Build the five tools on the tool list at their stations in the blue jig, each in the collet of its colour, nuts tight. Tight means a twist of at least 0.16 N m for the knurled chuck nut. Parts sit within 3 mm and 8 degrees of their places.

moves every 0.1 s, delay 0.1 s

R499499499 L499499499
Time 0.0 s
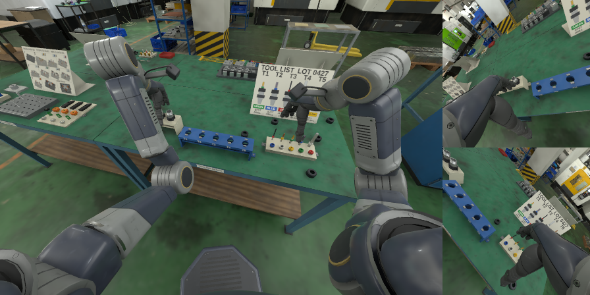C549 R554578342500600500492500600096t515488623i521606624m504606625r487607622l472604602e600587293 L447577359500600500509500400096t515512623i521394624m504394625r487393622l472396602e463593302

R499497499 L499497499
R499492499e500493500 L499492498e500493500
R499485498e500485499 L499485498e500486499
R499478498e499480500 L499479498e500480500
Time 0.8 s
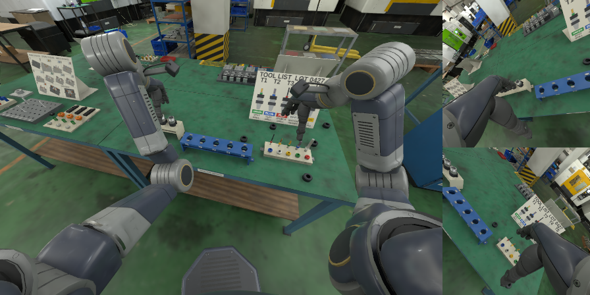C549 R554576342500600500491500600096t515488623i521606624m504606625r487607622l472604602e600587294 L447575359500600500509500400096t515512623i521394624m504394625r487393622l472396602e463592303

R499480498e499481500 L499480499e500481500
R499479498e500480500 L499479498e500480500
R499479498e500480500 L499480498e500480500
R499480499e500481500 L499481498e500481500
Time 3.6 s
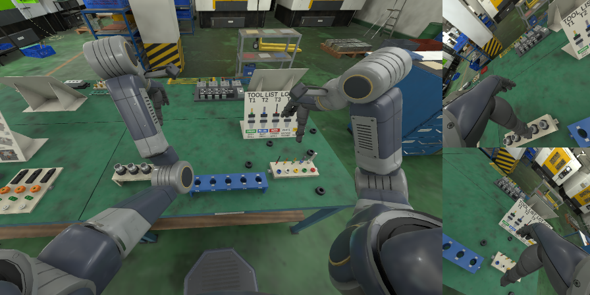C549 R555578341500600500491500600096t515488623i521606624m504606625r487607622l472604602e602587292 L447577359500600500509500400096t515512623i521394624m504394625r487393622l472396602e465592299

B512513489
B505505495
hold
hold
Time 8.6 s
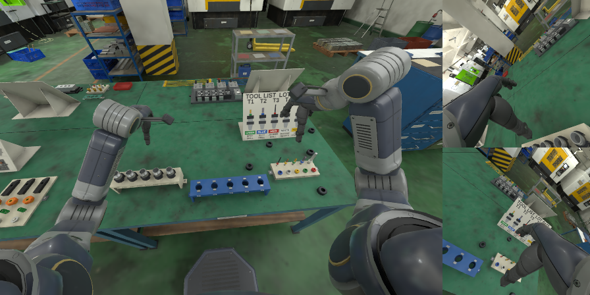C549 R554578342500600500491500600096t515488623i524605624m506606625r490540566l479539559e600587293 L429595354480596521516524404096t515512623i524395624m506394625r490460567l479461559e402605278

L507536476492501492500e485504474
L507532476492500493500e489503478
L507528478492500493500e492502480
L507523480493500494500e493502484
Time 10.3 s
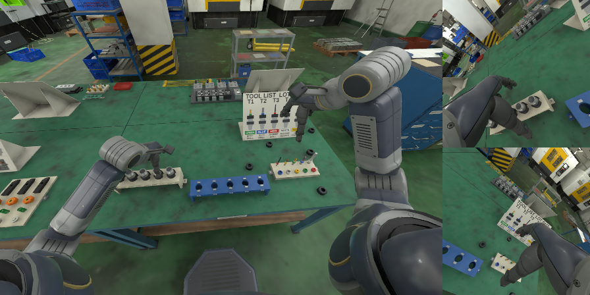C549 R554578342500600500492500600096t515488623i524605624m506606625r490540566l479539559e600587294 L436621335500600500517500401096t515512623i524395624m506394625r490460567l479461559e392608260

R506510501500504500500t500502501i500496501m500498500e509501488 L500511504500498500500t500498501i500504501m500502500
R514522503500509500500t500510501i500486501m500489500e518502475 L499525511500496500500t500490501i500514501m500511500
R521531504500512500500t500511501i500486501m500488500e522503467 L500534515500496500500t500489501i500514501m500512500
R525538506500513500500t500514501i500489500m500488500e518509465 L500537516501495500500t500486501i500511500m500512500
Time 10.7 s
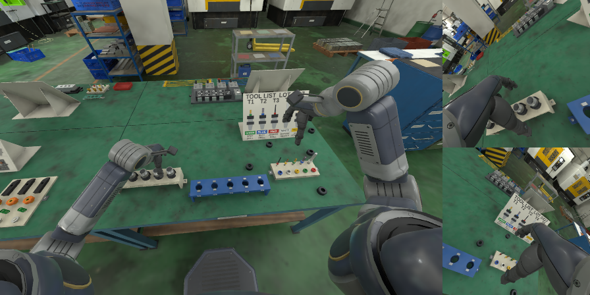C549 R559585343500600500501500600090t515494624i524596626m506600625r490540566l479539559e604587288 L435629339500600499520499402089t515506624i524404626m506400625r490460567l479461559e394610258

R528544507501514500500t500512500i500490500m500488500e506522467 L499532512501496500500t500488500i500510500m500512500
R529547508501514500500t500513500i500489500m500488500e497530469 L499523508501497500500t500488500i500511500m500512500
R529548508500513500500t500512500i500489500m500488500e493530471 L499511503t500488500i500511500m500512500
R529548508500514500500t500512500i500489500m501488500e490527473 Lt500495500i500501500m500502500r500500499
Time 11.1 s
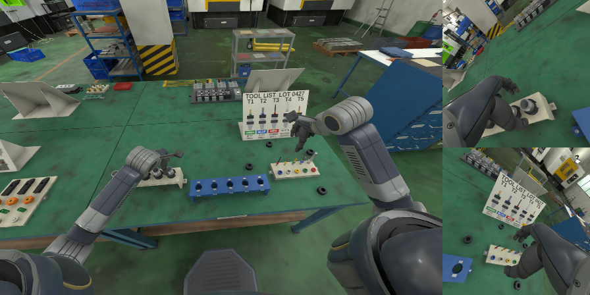C549 R571605347500600500521501598060t515509624i524582626m506585625r490540566l479539559e608596273 L435641344500600500526500403060t515491624i524418626m506415625r490460567l479461559e398614257

R529549507501514499500t500509500i500495500m501493500e484530476 L499500499500500500500t501480497i499508499m500509498r500500497l500500498
R530549508501514499500t500502500i500496500m500495500 Lt500497500i500502500m500504500r500500499l500500501
R530549508500514500500t500502500i500498500m500497500 Lt500497500i500503500m500503500l500500501
R529549508500514500500t500502499i500496499 L500499499t499506501m500500501r500500501
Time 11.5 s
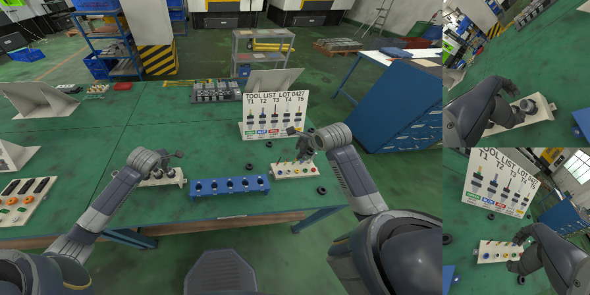C549 R584627351499600500542501591042t515518625i524575626m506576625r490540566l479539559e602608262 L435641344500600500526500403040t516479624i523424625m506423625r490460565l479461559e398614257

R528550508501514499500t500511498i499493499m500494499r500500498l500500498e485515490 Lr500500501
R527550507501514499500t500503500i500499500m500498500r500500499l501500500e487511494
R524545506500514499500t500499500i500502500m500501500r500499500l500500501
R520539505500513499500t500496501m500502500r500500501
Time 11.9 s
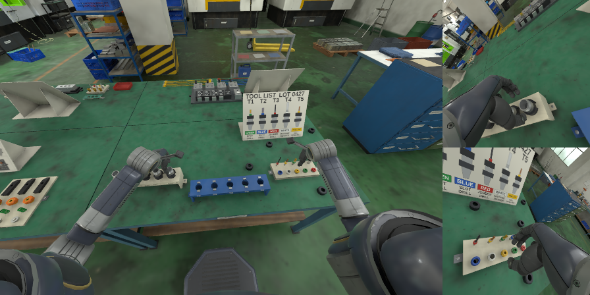C549 R597650355500600499560501580032t515524624i523570625m506571625r490540565l479539559e595615257 L435642344500600500526500403045t515483624i524423626m506423625r490460566l479461560e398614257

R513530503501511500500i500502500
R507521502501507500500
R503511500
R501502499500501499500
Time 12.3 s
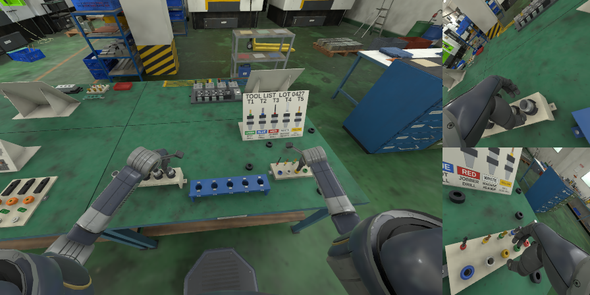C549 R602662356500600500570501571038t515521624i524573625m506573625r490540566l478539560e591618258 L435642344500600500526500403045t515483624i524423626m506423625r490460566l479461560e398614257

R500499499500501500500
hold
hold
hold
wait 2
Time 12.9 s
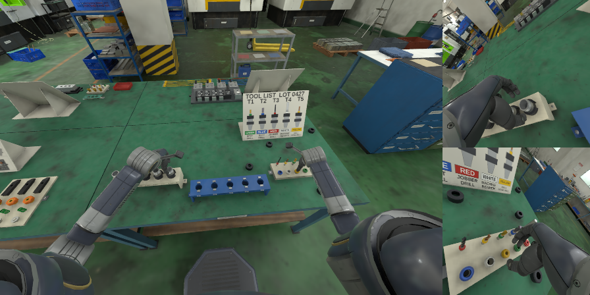C549 R602662356500600500571500571038t515521624i524573625m506573625r490540566l478539560e591618259 L435642344500600500526500403045t515483624i524423626m506423625r490460566l479461560e398614257

R500498498
hold
hold
hold
R499508500t500503500i500499500m500499500 L500508500t500497500i500502500m500501500
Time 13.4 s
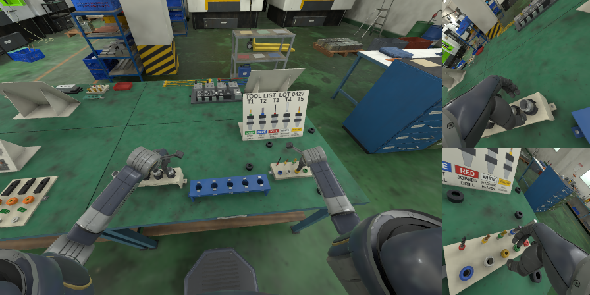C549 R602662356500600500571500571038t515521624i524573625m506573625r490540566l478539560e591618259 L435642344500600500526500403045t515483624i524423626m506423625r490460566l479461560e398614257

R500517500t501512498i500495499m500495499r500500498l500500498e498501500 L500516500t501489499i500506499m500505499r500500498l500500498
R500521500501500499500t500504500i500498500m500499500r500500499l501500500e498502500 L500519500t500496500i500502500m500502500r499500500l500500499
R500520499t501513497i499494499m500494499r500500498l501500498 L499518499t501488498i500506499m500506499r500499498l500500498
R499515498500500500500t499495501i500500501m500500501r500500501l500500501 L499513499t500504500i500499500m500500501r500500501l501500501
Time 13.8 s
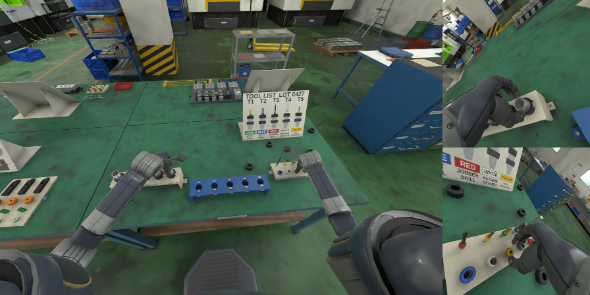C549 R602669357500600500571500570028t516528624i524570625m506570625r490540565l479539559e590619258 L435648344500600500526500403035t515477624i524427625m506426625r490460565l478461559e400616255

R499509499 L500509499
R500504499l500500501 L500505498t499508501
R500501499m500501500 Lt499504501m500499500
hold
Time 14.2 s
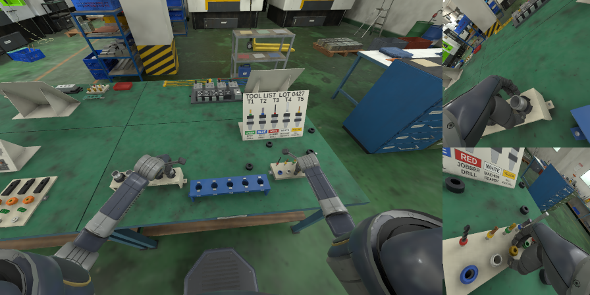C549 R602673357500600500571500571031t515524624i524570626m506570625r490540566l479539560e589620258 L435652344500600500526500403039t515480624i524427625m506426626r490460566l479461560e401617253

hold
Rt500505500i500495500m500496500 Lt500494500i500503501m500505500
Rt500506500i500494500m500495500 Lt500488500i500510501m500511500
Ri500494500 Lt501487497i500505499m500506498r500500499l500500499
Rt500505500i500496500m500495500 Lt503473491i499513496m500512495r500500497l500500498
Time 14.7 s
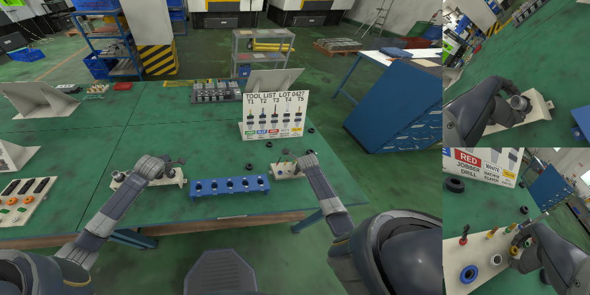C549 R602673357500600500571500571025t515527624i524566626m506567625r490540566l479539560e588620258 L435652344500600500526500403032t515477625i524429626m506430626r490460566l479461560e401617253

Rt501509498i499494499m500496499r500500499l500500499 Lt503471488i498514495m500514493l500500497
Rt502521493i498489496m499491496r500500497l500500497 Lt504465484i497518494m499518492r500500497
R499497499t503527489i498485494m499488494l501500497 L500497499t505462482i497520493m499519492r500500497l501499497
R500488499t503521492i499488495m499491496r500500497 L500491500t505460480i497523492m499522491r500500497
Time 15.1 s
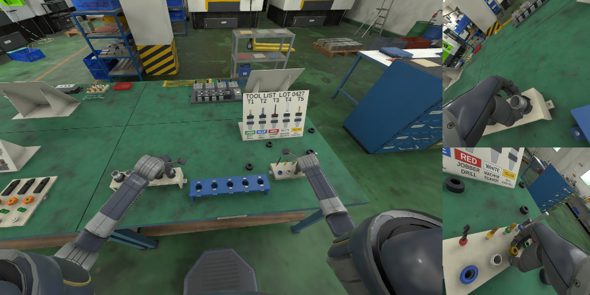C549 R602673356500600500571500571018t515531624i523564626m506563625r490540565l479539559e589620258 L435652344500600500526500403023t515470623i524432625m506432624r490460563l479461557e401618253

R500478499500499500500t502520493i499486496m500491497r500500497l501501498 L499483500i497524492r500500497l501499498
R501469495500495500500t502519494l501500498 L499475499t504462482i497522493m500521491r500500497l500500498
R501463490500489500500i497487497r500500497l500500498e513492490 L500468498t504465484i497520494m501519492l500500498e491489513
R502458487500485500500t501517495i497489497m500492497r500500497l500500498e517489486 L501462498t503468486i498518494m501516493r500499497l500500498e489486517
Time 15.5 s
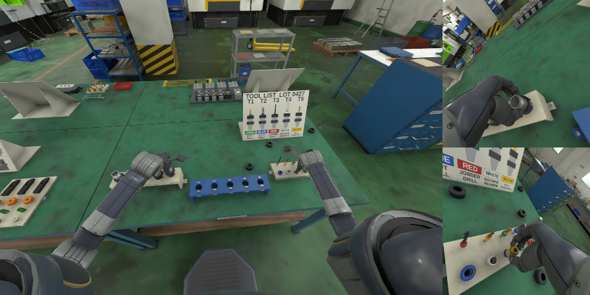C549 R602665356500600500568500573016t515532624i525563625m506563625r490540561l479540555e590619257 L435646344500600500526500403022t515470624i524432625m505434625r490460560l479460554e400616254

R502456486500483500500t501514496i498491497m500494498l500500498e518488487 L504461498500501500500t503471488i498516495m501515494l500499498e491486520
R501460487500482500500t501511497i498493498m500496499r500501497l500501498e518487489 L524469497500508500500t502475491i497514496m499513495e497488524
R501466489500483500500t500508498i499494498m500497499l500501498e517486491 L547477495500515500500t502477492i497512496m499512495r499499499e503490529
R501474491500487501500t500507498i498495498m500498499 L559484494500520500500t502479493i497511497m500511496l500499499e508491530
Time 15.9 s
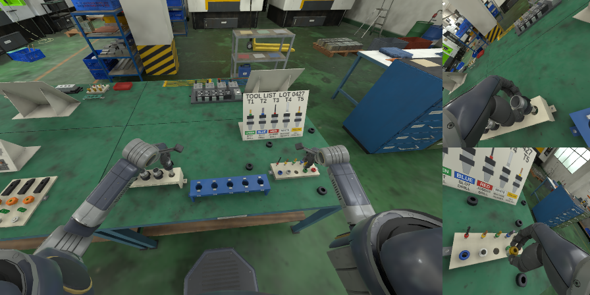C549 R603647351501600500548499588017t515531624i524563626m506563625r491540558l479540553e598614251 L440631344500600500521500402023t515471624i525433625m506433625r491459557l479459552e397611263

R501482494500491501500t500505498i499496498r499502500l500501499 L561489494500524500500t502480493i498511497r499498499e510491529
R501490496500495500500t500505499i499496499m501499500l500501500 L562493493500525500500t502479493e513491530
Rt501507498i499495499m501498499l500500501 L561494493500525499500t503477492i498512496e516490531
Rt501512497i499493498m500496498 L560494493500525499500t503476492m499512495e519490530
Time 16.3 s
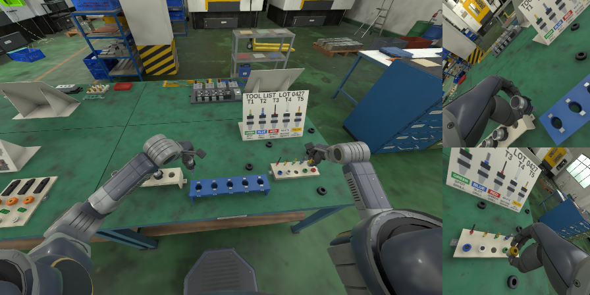C549 R603639348500600500534500594018t515530624i524563625m506563625r490542557l478541551e601610248 L467627341499600500486500401023t515471624i524432625m506433625r490458556l478458551e401607277

Rt501515496i499492498m500494498 L560495494500525499500i498513496e522489530
Rt501513496r500501499l500501499 L561496494500525499500t503475491m499513495e525488530
Rm500495498 L561497494501525499500t503474490m500513495e529487529
Rt501511497i498493498 L561498493501525499500e532487527
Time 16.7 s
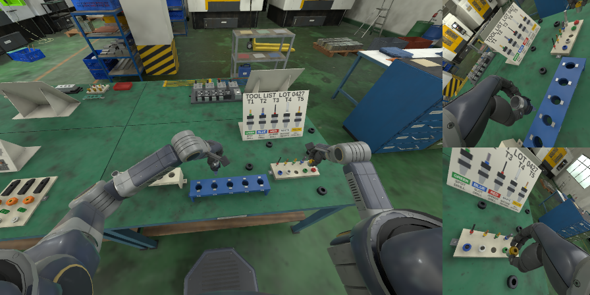C549 R603639348500600500534500594017t515531624i524563626m506563625r490542557l478541552e601610248 L494626339500600499449499414023t515471624i524433625m505433625r490457556l478458551e412602290

Rt501510497m500496498r500500499 L560498493500525499500e535486524
Rt501509498i498494498 L560499494500524499500e539486522
L559501495501524499500e541486519
L553503495501525499500e539487514
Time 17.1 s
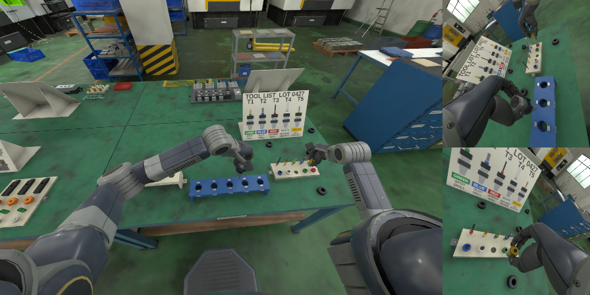C549 R603639348500600500534500594018t515531624i524563626m507563625r490543556l478542551e601610248 L522626336499600499421499439023t515471624i524432625m505433625r490457556l478458551e428595302

Rt501510497 L545504496500524499500e535490508
L532507497500518498500e528495504
L519508498501512498500e518498501
L507504499501506499500
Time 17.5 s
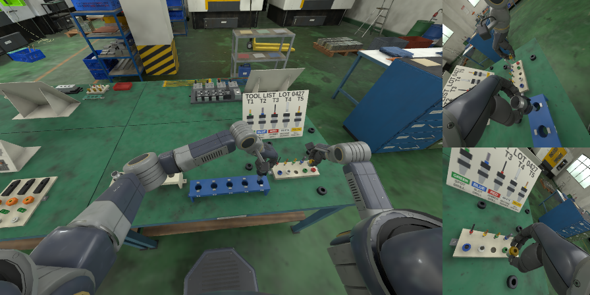C549 R603639348500600500534500594018t515530624i524563626m507563625r490543556l478542551e601610248 L542629334499600499405499470023t515471624i524432625m505433625r490457556l478458551e443591306

Rt501512497i499493498m500495499
Rt501513497
Rt501513496 Lt502475491
Rt501512497
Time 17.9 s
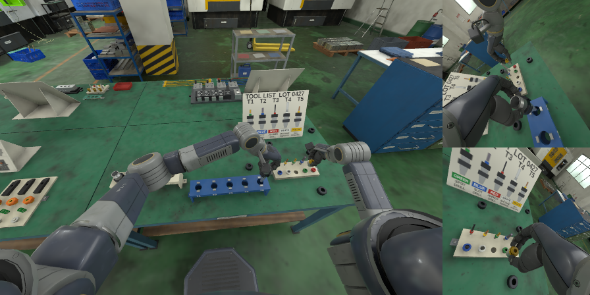C549 R603639348500600500534500594017t515531624i524562626m507563625r490543556l478542551e601610248 L545631334500600500403500475023t515471624i524432625m505433625r490457556l478458551e446591306

Rt501510497i499494498m500496498
Rt501509498
Rt501508498i499495498m500497498 L498498499
Rt501507498
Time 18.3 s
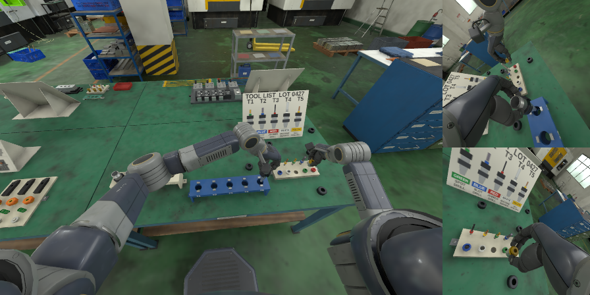C549 R603639348500600500534500594018t515531624i524563626m507563625r490543556l478542551e601610248 L545631334500600500403500475023t515471624i524432625m505433625r490457556l478458551e446591306

Rt501508498
Rt501511497i499494499m500496499
Rt501514496i499493498m499495498
Rt501515496i498492498m499494498 L499502499
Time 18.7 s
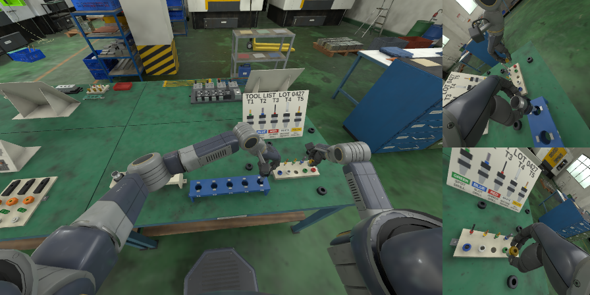C549 R603639348500600500534500594018t515530624i524563625m507563625r490543556l478542551e601610248 L544631334500600500403500475023t515471624i524432625m505433625r490457556l478458551e445591306

Rt501513496 L498510499t502476491m500512495
L497524499
Rt501511497i499493498m500495499 L498538499
Rm501496499 L499539498
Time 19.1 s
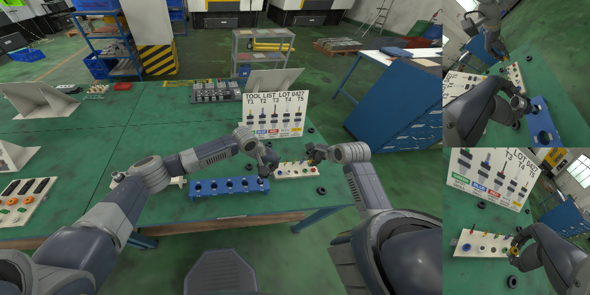C549 R603639348500600500534500594017t515531624i523563626m506563625r490543556l478542551e601610248 L544637335500600500403500475023t515471624i524432625m505433625r490457556l478458551e445594304

Rt501510497 L499526498
Rt501509497 L499514499e501503498
Rt501509498i499494498m500496498 L499508498
Rt500508498m500497498 L499503498
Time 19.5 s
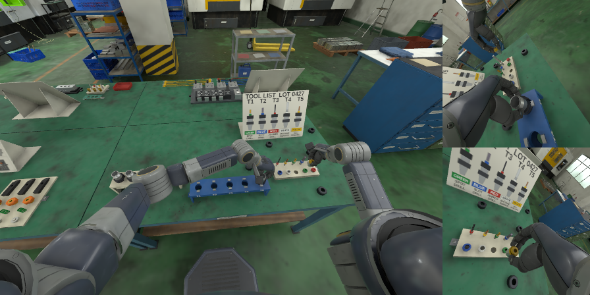C549 R603639348500600500534500594018t515531624i524563626m507563625r490543556l478542551e601610248 L544651334500600500403500475023t514471624i524432625m505433625r490457556l478458551e446599301

Rt501510497
Rt501511497m500497499
Rt501512497i499494498m500496499
Rt501514496i498492498m499494498
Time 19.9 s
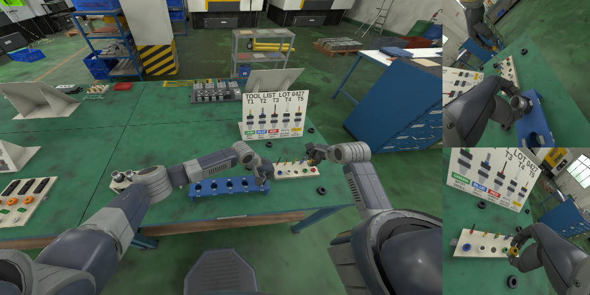C549 R603639348500600500534500594018t515531624i524563625m507563625r490543556l478542551e601610248 L544652334500600500403500475023t515471624i524432625m505433625r490457556l478458551e446599301

L498500499t501487497i499507499m500506498
L499500499500499500500t500501500i500501500m500501500
Rt501513496 L499500499500498500500t500502500i500499500m500498500
Rt501512496m501495498 L498500499500498500500t500502500i500497500m500497500
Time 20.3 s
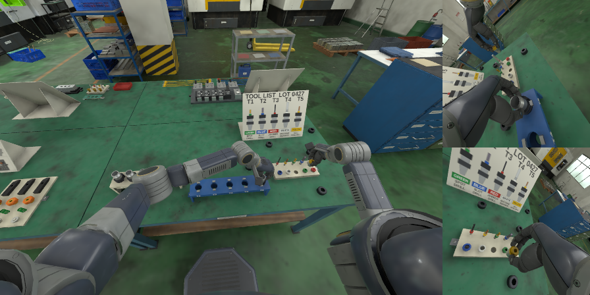C549 R603639348500600500534500594017t515531624i524563626m506563625r490543556l478542551e601610248 L544652335500600500403500474024t515472624i524432626m505433625r490457556l478458551e446600301

R492498498500499500500t501511497i499493498 L498498499t500503500i500496500m500496500
R479496495500496500500m500496498 L499493498500502500500t500509500i500492500m500492500r500501502l500501501
R466495491500493500500 L499487498t500510500i500491500m501492500r501503503l501503503
R457494488500491500500e495506498 L498483498i500496500m501495500r500502506l500501504
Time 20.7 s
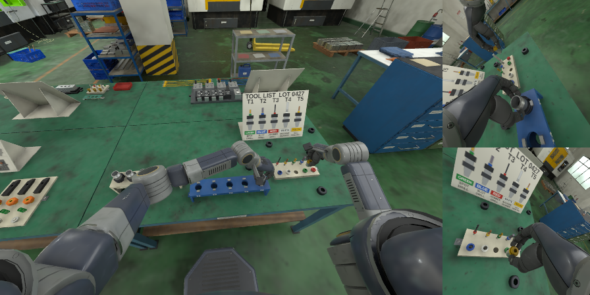C549 R599638347500600500532500595017t515531624i524563626m507563625r490543556l478542551e600611248 L544651335500600500404500474033t514476624i524427626m505428625r490458556l478458551e446599301

R449493487500491500500e495505500 L490479499500497500500r500501504l500501503
R443494486500491500500e492507504 L476476500500491500500r500500503l500500506
R440495485500490500500e491508507 L460479502500486500500r500500502
R438496485500490500500e491508510 L448489502500483500500r500500502l501501504
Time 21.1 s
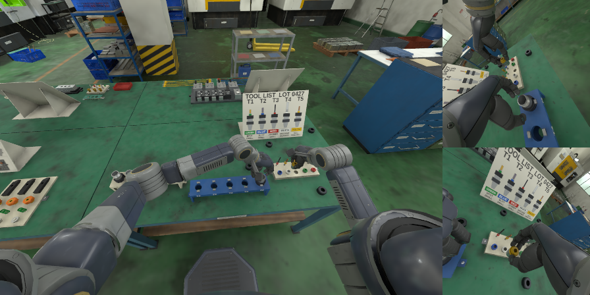C549 R577636342500600501518499598017t515531624i524563626m506563625r490543556l478542551e596614247 L539642335500600500405500468045t514483624i524423626m506423625r490460561l478460556e440598302

R442499486499490500500e491506512 L443495502500481500500r500500502l501500501
R450502487499491500500e491506512 L442497502499480500500r500500502
R461505490500492501500e492506507 L442498503499480501500r500500502
R475509493500494501500 L442499502500480501500r500500502
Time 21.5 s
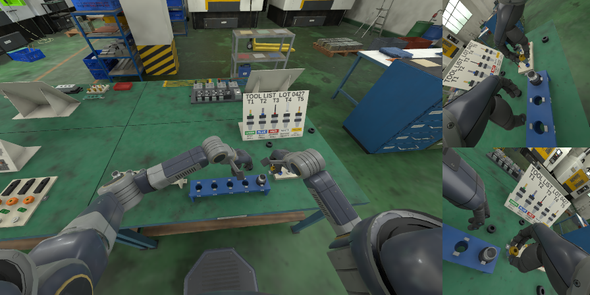C549 R552636337501600500504500600017t515531624i524563626m506563625r490543556l478542551e593617252 L516639337501600500418501443046t514484624i524423626m506423625r490460564l479461559e422604294

R486509495500496500500 L442498502500480501500e469511470
L442498502500480501500e472508471
R499500499 L442498503499480501500e477508469
L442498503499480501500e481508468
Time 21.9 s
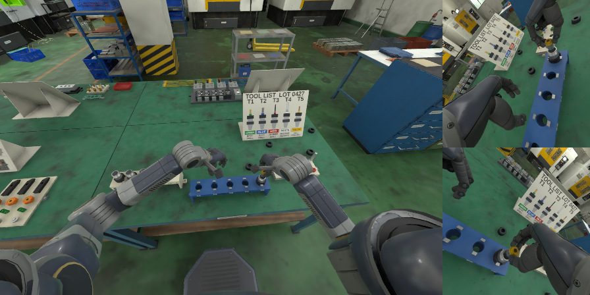C549 R545639335500600500497500600017t515531624i524563626m506563625r490543556l478542551e591619252 L490637338501600501440501420046t514484624i524423626m506423625r490460566l479461559e408609280

L441498503500480501500e483507468
L441499503500480501500e486506469
L442500502499480500500e489505472
L442500502499480500500e491504474
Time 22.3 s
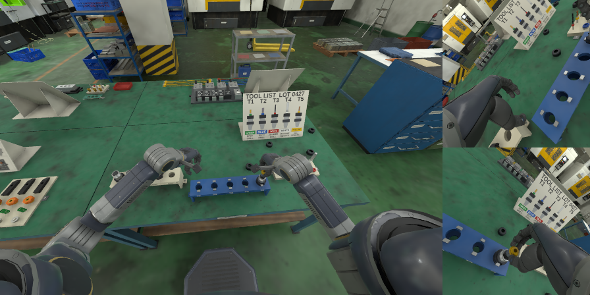C549 R545639335500600500497500600017t515531624i524563626m506563625r490543556l478542551e591619252 L464637340500600500467501405046t514484624i524423626m506423625r490460566l479461559e400613265

L442501503500480501500e493503476
L443502503500480501500e495502479
L446503502500480501500e498502483
L452504502500480500500e500503488
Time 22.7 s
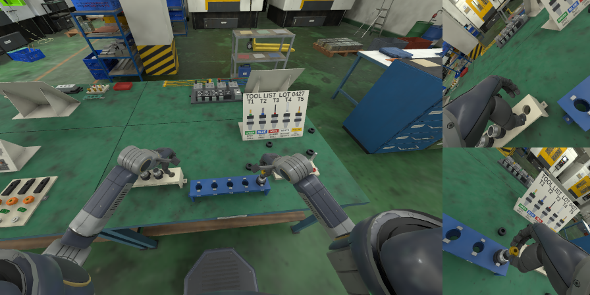C549 R545639335500600500497500600017t515531624i524563626m506563625r490543556l478542551e591619252 L438638342500600500498500400046t514484624i524423626m506423625r490460566l479461559e397614254

Rt500512497i499492498 L462506502500483500500e502503492
L475508501500488501500e503503495
L486507500500493501500
L495503499
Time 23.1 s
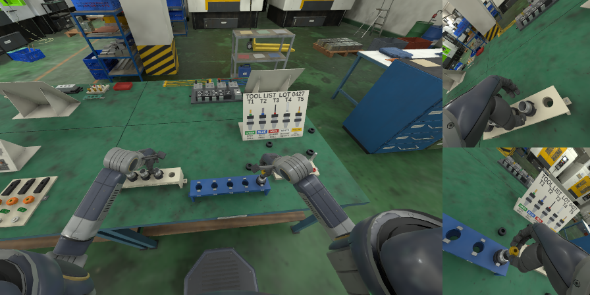C549 R545639335500600500497500600017t514531624i524562626m506563625r490543556l478542551e591619252 L421640343501600500524500403046t514484624i524423626m506423625r490460566l479461559e398616249

Rt501510497i498494497m501496499
Rt501509498i498494498
Rt501508498m500497499
Rt501509497
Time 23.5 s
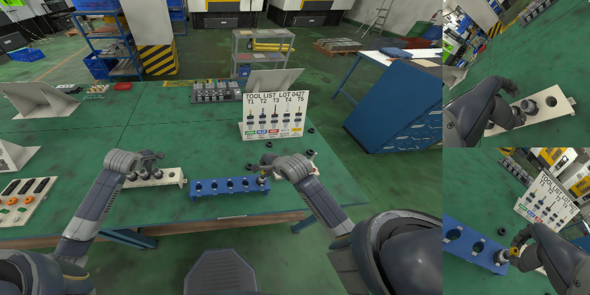C549 R545639335500600500497500600018t514531624i524562625m507563625r490543556l478542551e591619252 L419641343500600500526500403046t514484624i524423626m506423625r490460566l479461559e398616248

Rt501510497 L501500499
R500500498
Rt501511497i499493498m500496499 L502499499
Rt502513496i499492497m500495498 L501499499
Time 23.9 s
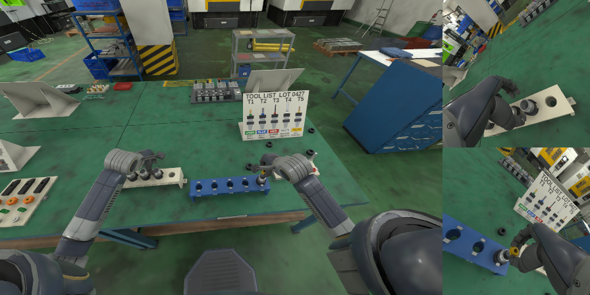C549 R545639335500600500497500600018t514531624i523563626m506563625r490543556l478542551e591619252 L420642343500600500526500403046t514484624i524423626m506423625r490460566l479461559e398616248

hold
hold
R501504499t501514496i499491497m500494498 L500508499t501497501i500503500m500503500
R501509498t501515496 L500516499t501493499i499504499m500503499
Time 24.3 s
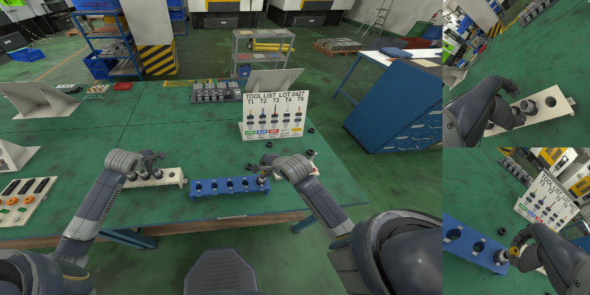C549 R545639335500600500497500600017t514531624i524562625m506563625r490543556l478542551e591619252 L420641343500600500525500403046t514484624i524423626m506423625r490460566l479461559e398616249

R501512497t502516495 L501519498t500497500i500502500m500502500
R501512498i498491497 L500518498t500492499i499504499m500504499r500500499
R501510499t502514496 L501514499t500502500i500499500m500500501r500500501
R500507499 L500509499
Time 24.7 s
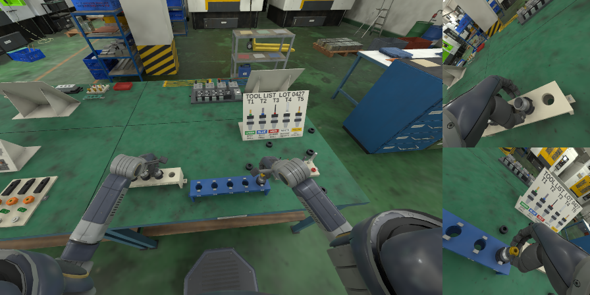C549 R545644335500600500497500600017t514531624i524562625m506563625r490543556l478542551e590619249 L420649343500600500525500403037t515479624i524426625m506426625r490460566l479461559e402619246

Rt502513497i498492498 L500505499r500500501
R500500499
Rt501513496m500495498
Rt501511497i499492498m500496499
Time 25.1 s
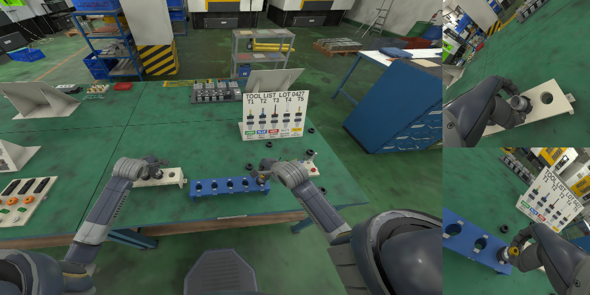C549 R545646335500600500497500600017t515531624i524562626m506563625r490543556l478542551e590620248 L420652343500600500526500403040t515481624i523425625m506426626r490460566l479461559e403620245

R500500499t501508498i499495498m500497499 Lt500496500i500503500m500505499
Rt500503500i500498500m500499500 Lt500489500i500511500m500511499
Rt500499500i500501500m500501500 Lt501490499i500504500m500506499r500500499
Rt500498500i500502500m500502500 Lt500500501m500499500
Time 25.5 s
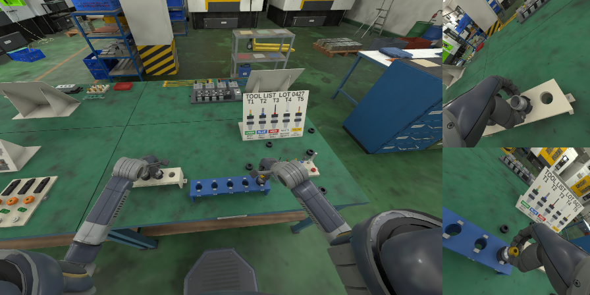C549 R545646335500600500497500600018t515530625i524563626m506563625r490543556l478542551e590620248 L420652343500600500525500403032t515477624i524429625m506430625r490460566l479461559e403620245

Rt500497499i500504499m500504500 Lt500498500i500503499m500503499
Rt500497500i500505500m500505501 Lt501480494i499513497m500512496r500499498l500500499
Rt500492500i500509500m500511501r500499502l501498503 Lt504463484i498521494m499520492r500500497l500500497
Rm500507500r500498506l500499503 Lt505459479i497524492m499523490
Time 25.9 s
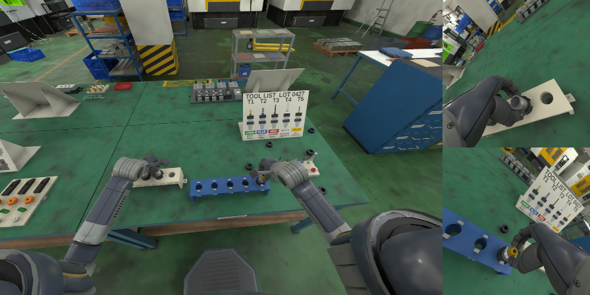C549 R545646335500600500497500600025t514527624i524566625m506566625r490543556l478542551e590620248 L420652343500600500526500403025t515472624i524432625m506432625r490460565l479461559e403620245

Rr500499504l501498505 Lm499521490r500500497
Rl500499503 Lt505460480m499522490r500500497l501499498
R501498499r500498503l500500502 L500498499t504463483i496521493m499521491l501499498
R501493499r500498504l500500502 L500492499t503468485i496520493m500518492r500500497l501499498e494495504
